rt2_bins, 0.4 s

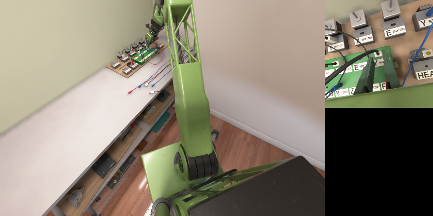R 1076 -72 67, 39 30 -87, 60 -80 -1, 22. Base. Head -20 55. Camera 7 170 632, 54 -19 -82, -34 -94 0

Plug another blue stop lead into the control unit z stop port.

0 120 119 161 106 154 164 203 128 128 128 128 128
